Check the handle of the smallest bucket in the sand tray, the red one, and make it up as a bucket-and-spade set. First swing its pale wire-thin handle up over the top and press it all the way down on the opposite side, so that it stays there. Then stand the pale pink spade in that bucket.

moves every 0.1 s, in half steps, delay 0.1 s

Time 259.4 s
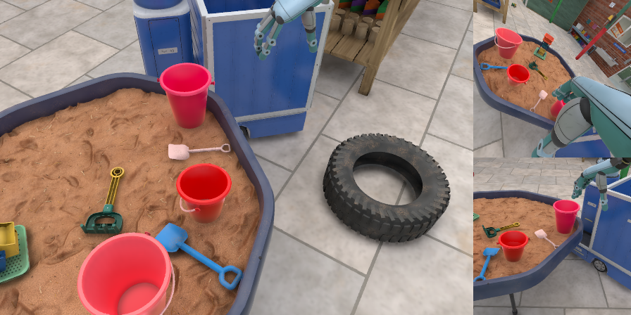C550 R535632454500600500403500478114t518487647i525624648m505625649r485625645l467623622e491537537

hold
Rt508504502i500504499m500501500
Rt544531501i502518492m500511498r500505499l500501500
Rt568567484i504534480m500527495r498514495l497505497
Rt557595460i506539472m500540486r496534483l492512492
Rt509599445i505527477m501541476r495538476l488519484
Rt477570458i503513487m501522485r497522485l489519481
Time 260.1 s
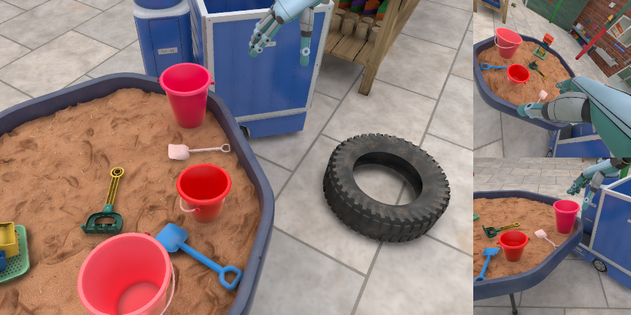C550 R535632454500600500403500478073t595571620i530662625m505662639r482653633l461632617e491537537

Rt478532481m500511490r498511489l495506493
Rt489508496i501502497m500503498r499506494l498502497
Rt496495508i501491508m500474517r500490508l500497503
Rt490486516i503481516m500405519r504430526l503471518
Rt481480518i502472520m501376472r508382493l514420511
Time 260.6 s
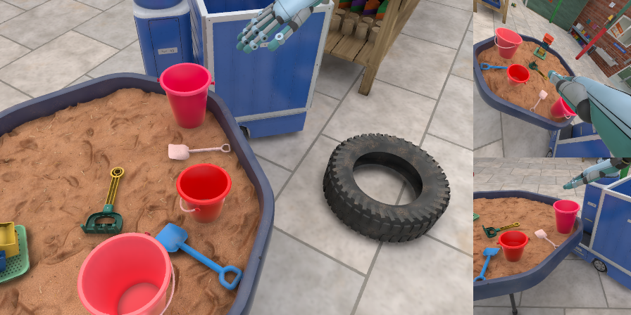C550 R535632454500600500403500478025t568617596i532661626m505659640r480660627l453641607e491537537

Rt472480512i502481512m501411430r508399441l520407468
Rt480489504i501490505m501469438r505453429l513441441
Rt491494501i501498500r501494460
Rt499496501i500499500m500501493l502501484
Ri500502499r500501497l501501496
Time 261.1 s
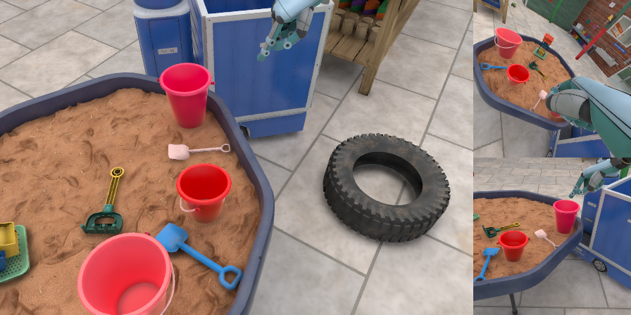C550 R535632454500600500403500478000t539595612i534630646m506548578r488544572l473544567e491537537

R484500488504500493500i500503498
R460498470510502485500
R429502448516506472500
R409510430522508462500
R395522419527512451500
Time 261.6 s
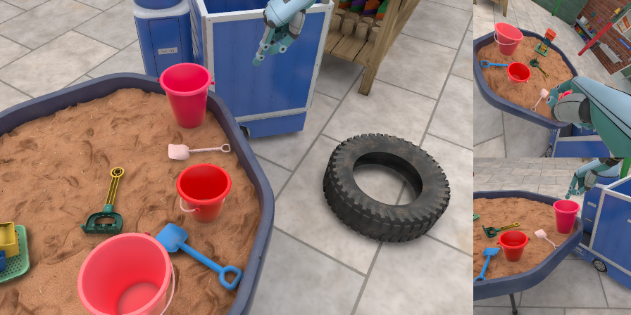C550 R527633449511599507403512480000t539593613i534627647m506548576r488545570l474545565e482534532

R387530413530514446500
R380536409529516440500
R378544408527518439500
R377550410524520440500
R377558414522522440500
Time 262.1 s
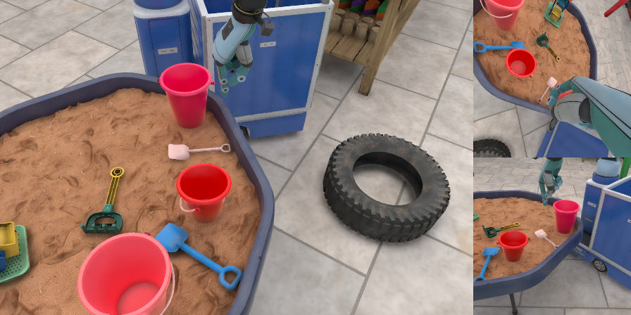C550 R504640430552582524416554498000t539593613i534627647m506548576r488545570l474545565e459540513

R376566419516522441500
R376572423509522444500
R380580428504522446500
R383586435500522448500
R386596441493520451500
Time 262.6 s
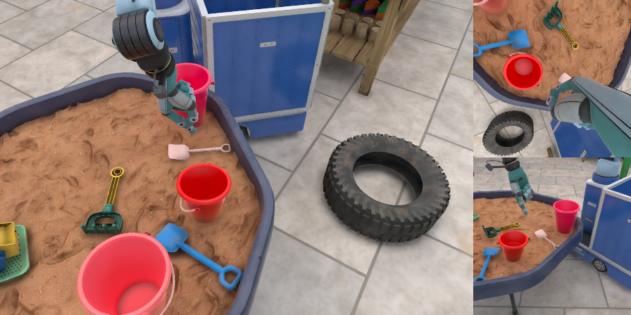C550 R479654411585549520448584517000t539593613i534627647m506548576r488545570l474545565e434556497

R390600446490520453500
R401602451489516457500
R417604459489514462500
R442594468489510469500
R464584479491508477500
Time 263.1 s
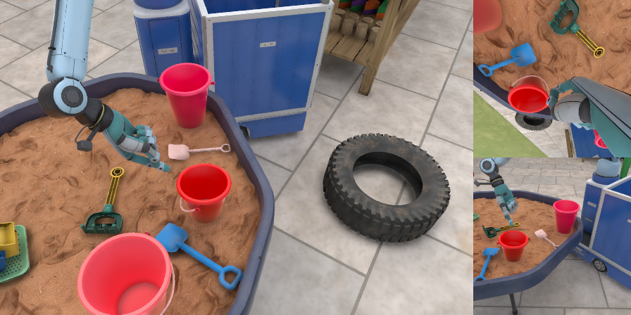C550 R457674399598519506481597515000t539593613i534627647m506548576r488545570l474545565e415579487

R484560488495506485500
hold
R503512499499502497500
hold
hold
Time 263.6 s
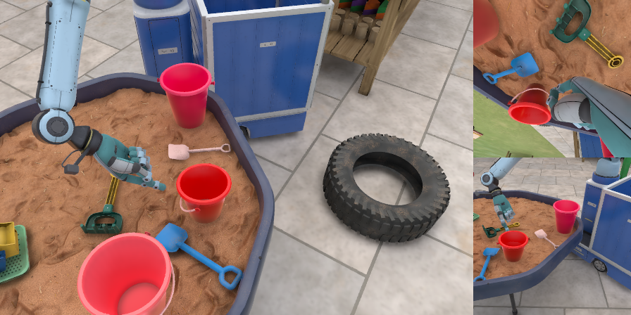C550 R454683396599510503490599512000t539593613i534627647m506548576r488545570l474545565e412587485

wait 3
R502500501
hold
hold
R502498501
hold
hold
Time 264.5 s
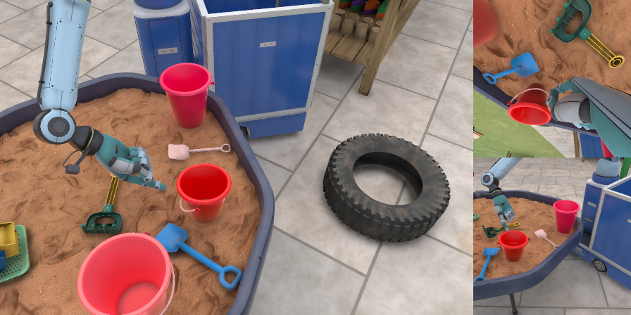C550 R454683397599510503490599513000t539593613i534627647m506548576r488545570l474545565e412586485

R512526496
R524550492
R539564491
R545550489
R547534490
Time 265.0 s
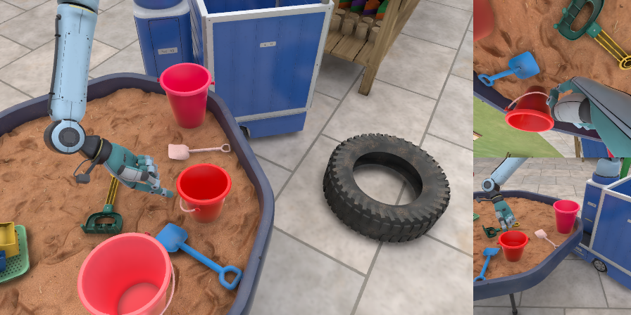C550 R460692395599510503490599513000t539593613i534627647m506548576r488545570l474545565e415594483

R544518490
R533504497
R517488499
R503472502
R494462506499500502500
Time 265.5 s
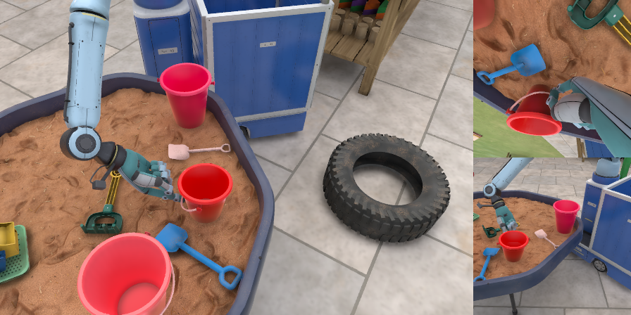C550 R466693394599510503490599512000t539593613i534627647m506548576r488545570l474545565e419595483

R488456507497496508500
R487452509498492515500
R492448509495488523500
R500444512494486527500
R510442511493486533500
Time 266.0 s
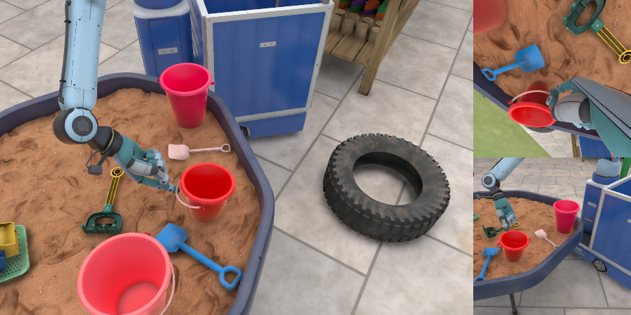C550 R464683396597522508478597509000t539593613i534627647m506548576r488545570l474545565e420582486

R519440512493484536500
R529438511491484540500
R539438513491484540500
R552440512490484538500
R562444511489484540500
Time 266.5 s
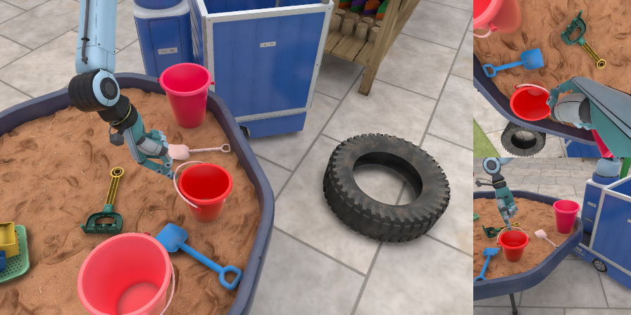C550 R470671399586549516451587498000t539593613i534627647m506548576r488545570l474545565e431566492

R573452509489484540500
R579456506489486540500
R587466506489488540500
R591476506489488540500
R598488503489488540500
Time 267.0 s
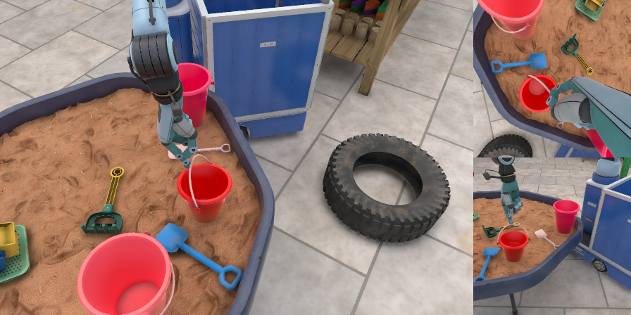C550 R486663401565574518428568485000t539593613i534627647m506548576r488545570l474545565e449558498

R600502500486488541500
R601520498486488541500
R601536498485488542500
R596556498485490542500
R590572496485490542500
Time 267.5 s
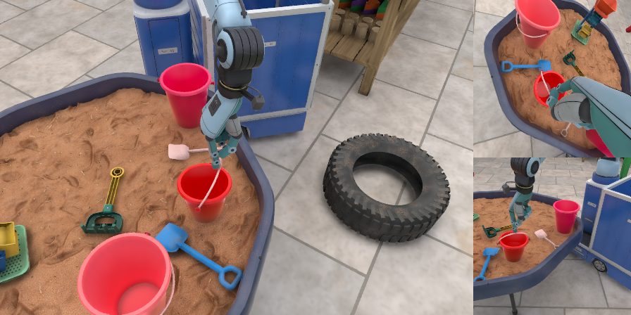C550 R507668401537592514413539471000t539593613i534627647m506548576r488545570l474545565e471567500

R577590495484492540500
R563602495484492540500
R544612497483492541500
R527616498483492541500
R507612500484492540500
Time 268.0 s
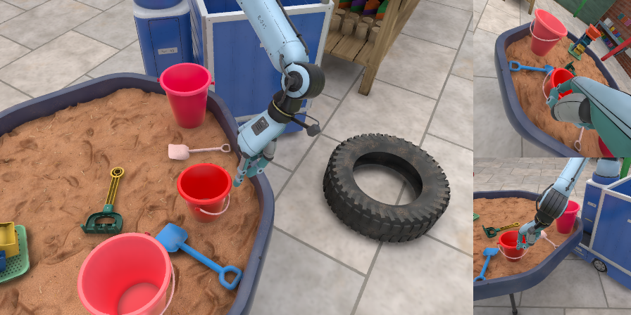C550 R519691400505600504407506463000t539593613i534627647m506548576r488545570l474545565e489593500

R493602503484492540500
R483586504485494535500
R481570504486494529500
R477550502490496520500
R482532503
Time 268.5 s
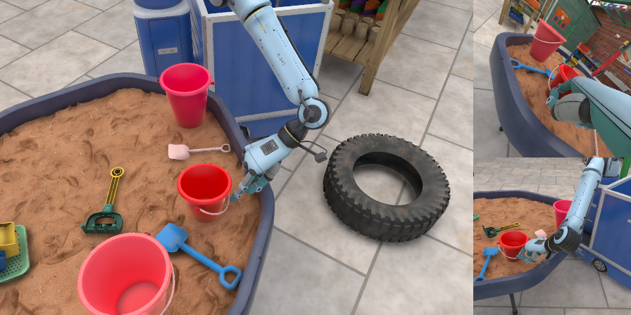C550 R515709399481598494411480459000t539593613i534627647m506548576r488545570l474545565e495613501

R488514500498500503500
R497502501
R512488500i501504498
R523470501i501504497
R533444500i501505497
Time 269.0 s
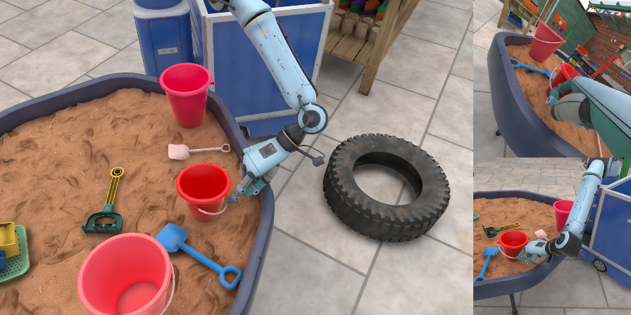C550 R515709400479598493412478459000t539593613i534626648m506548576r488545570l474545565e496614501

R534420503i501505497
R529402507
R523392508
R515394510
R511406509
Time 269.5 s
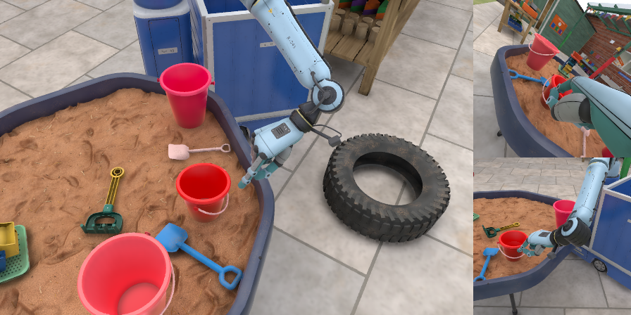C550 R521688401479598492412478459000t539593613i534627648m506548576r488545570l474545565e498601504

R505440508
R502472504
hold
R500500500
hold
hold
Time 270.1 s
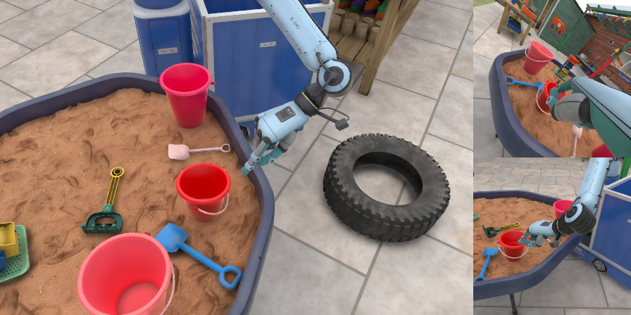C550 R522680401479598493412478459000t539593613i534627648m506548576r488545570l474545565e498596505

hold
hold
R498500499
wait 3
Ri500504497
Rt499493509i498504498
Rt496467528i492502499m501501504r500500502
Rt489434536i490500500m501502508l501501502
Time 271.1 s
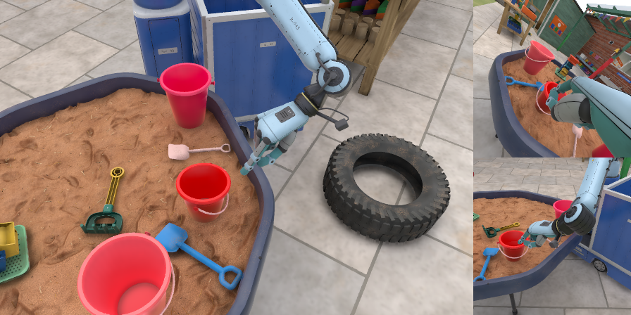C550 R522680401479598493412478459000t538582625i530625648m507548577r488545570l474545565e498596505

Rt482411523i491499500m501501508r500501505l501500502
Rt483433507i492499500m500502506l501501504
Rt489460496i495499500m500502505r500501503
Rr500501502l500501503
Rr500501502
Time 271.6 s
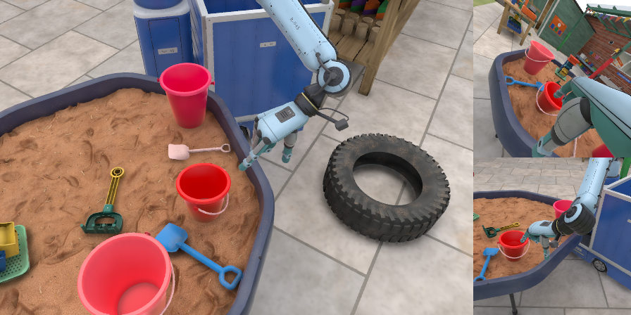C550 R522680401479598493412478459080t518489648i518624648m507551588r488546576l474546570e498596505

R498500503500502500500t500504501i500498501r500501503
R485506519500510496500t500509501i500495501
R471512538498522492500t500511501i500492501
R462518549499530487500t500510500i500491501
R461520553499536487500t500510500i500490500
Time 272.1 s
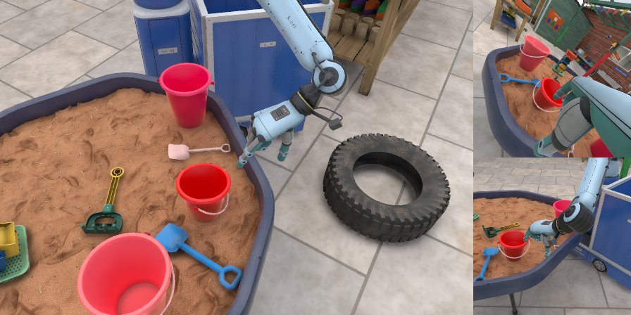C550 R518682407483598494407482469065t518500648i518614649m507551589r489547579l474546571e496590505

R459524552500538486500t500510500i500490500
R459526552500540486500t500509497i500490499e478464493
R458526551501542484500t500510491i500490495
R460528551502544485500t500510485i499490489
R460528551504546486500t500508485i500491485
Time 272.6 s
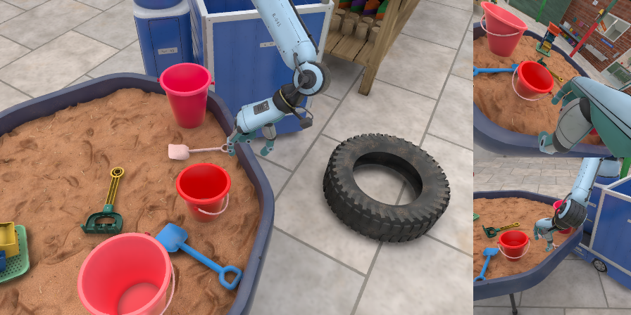C550 R509689418493600497400493499038t518518639i518596643m507551589r489547579l474546571e491582505

R462528549504548486500t501506489i501491486
R460530548505548489500t501506495i501496492
R462532549505548489500t501505498i501497497
R460532548505546492500t499500500i500500501
R460530548505546492500t500507497i501492497m500500497r500501498l501501498
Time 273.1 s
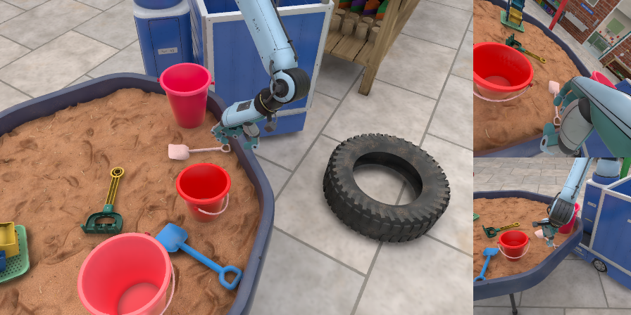C550 R501695429501600500406501534026t519526629i519587630m507551589r489547579l474546571e484579502

R462534549506546494500t500498499i500498499m500501500r500501500l501500500
R463532547508546495500t501501499i500498499m500500501l500500501
R463534547507544497500t501498501i500502501
R461536546507542497500
R461538546506540499500
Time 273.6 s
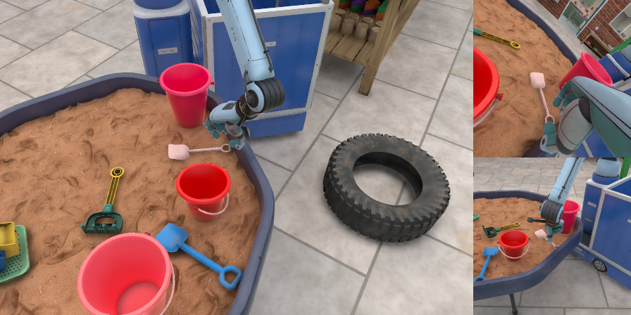C550 R492703440505600503423502564023t520527628i520584629m507552589r489548578l474546571e478579499

R465538544506538499500
R467542541504536500500
R474542533503530499500
R482530521502520501500
hold
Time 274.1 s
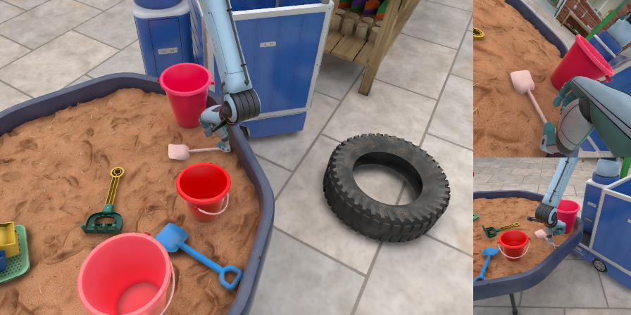C550 R486712448506600504442500581024t520527628i520584629m507552589r489548579l474546571e472580497

hold
hold
R502522501t500502500i500499500
R503542502500502500500t500505500i500495500
R505554503
R503548502i500495500
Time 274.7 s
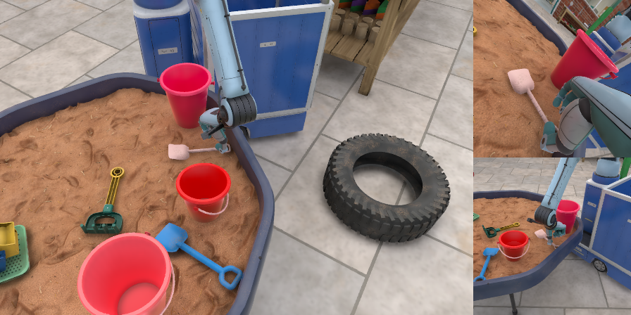C550 R486717449505600504443500582019t520530628i520581629m507552589r489548579l474546571e473585496

R502536501t500502500
R499526502
R500514500t500499500i500499500
Rt500503498i501494498m500500497r500500498l501500498
Rt501508497i502490497m500500496r500500496l501500497
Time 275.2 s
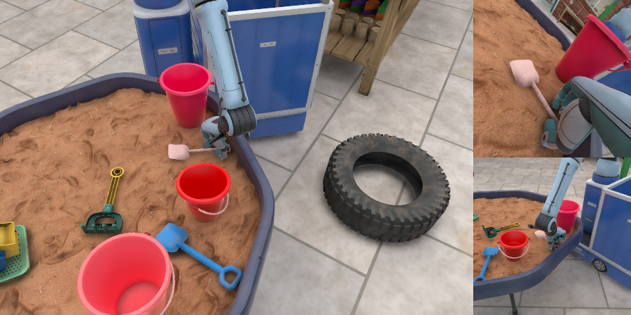C550 R486723449505600504444500583015t520532628i521578629m507551588r489548578l474546571e473589495

Rt501510497i502490497m500500496
Rt500498502i499506503m500500503r500500502l500500502
Rm500500503r500500502l500500502
R500502500t500494503i498511504r500500503l500500502
R499502502t500496501i498508502m500501501
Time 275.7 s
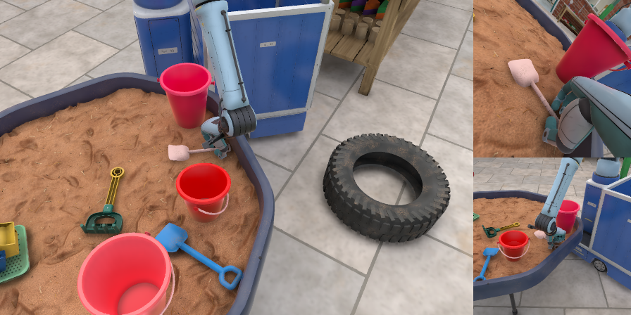C550 R486723449505600504444500583010t521535628i521575628m507551588r489548577l475546570e473589495

Ri498507503
Rt500497501
Rt500499500
Rt500501500
hold
hold
Ri499503503
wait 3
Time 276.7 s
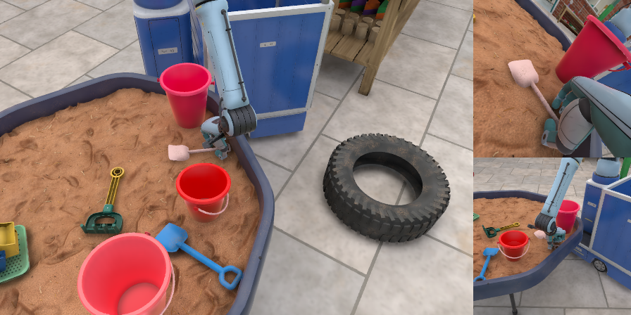C550 R486723449505600504444500583014t521534628i520578630m507552588r489548579l475546571e473589495

Ri499503502
hold
hold
Ri499502502
hold
hold
hold
hold
hold
hold
hold
hold
Ri499502502
hold
hold
hold
hold
hold
hold
hold
hold
hold
Ri499501502
hold
hold
hold
hold
Ri499502502
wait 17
R501506503
R500504504i499502501
R500498504499500497500
R500490504
R500470500500502493500
R497448493500506486500i500499500
R495422485497512475500i500498499
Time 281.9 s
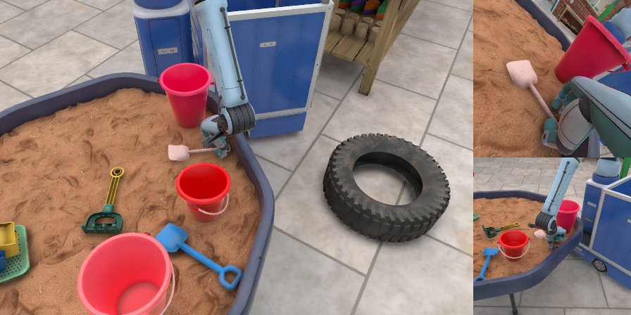C550 R486720449508600504444501583015t521534628i520580631m507552588r489548579l475546571e471584495

R492402479496518462500
R493382470496522450500i500499499
R493370462497526441500
R495366456499530435500
R496366450501532432500
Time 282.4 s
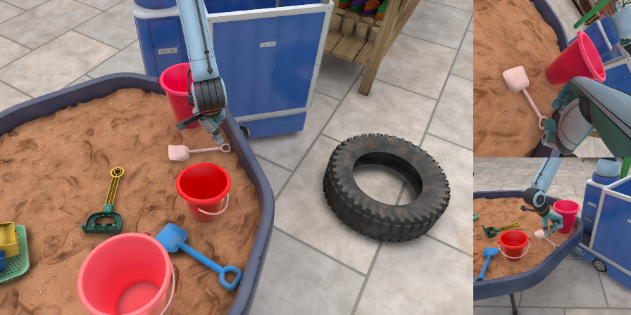C550 R487696443540592497461520590014t521534628i520578630m507552588r489548579l475546571e454563498

R497368446502534430500
R498368440504534431500
R500368433506536435500
R504368427508536436500
R507368419509538442500
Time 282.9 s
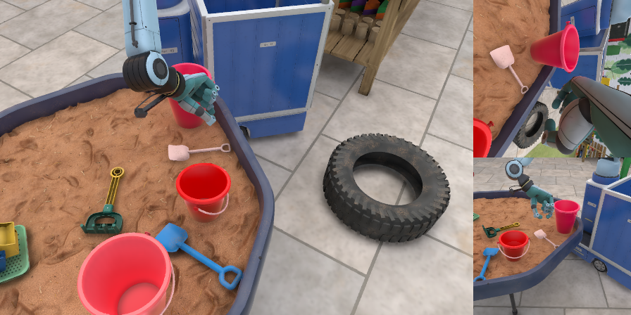C550 R488666430577562483499527596014t521534628i520578630m507552588r489548579l475546571e437556499

R508372413512540448500
R510380402513540458500
R514392393514540466500
R516428382512540474500
R519476374511540483500
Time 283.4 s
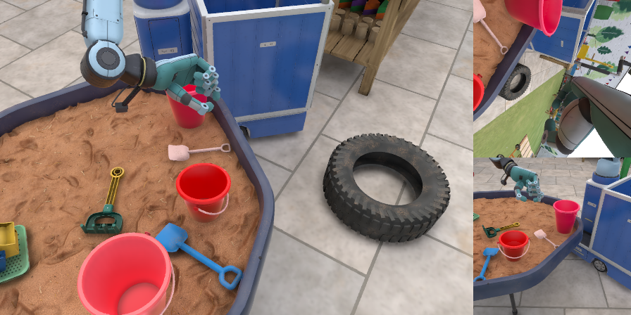C550 R491638408584538463535513593014t521534628i520578630m507552588r489548579l475546571e430558496

R519534389509538489500
R514578419507536493500
R508594450503530495500
R504590474502524497500
R503568488501516498500
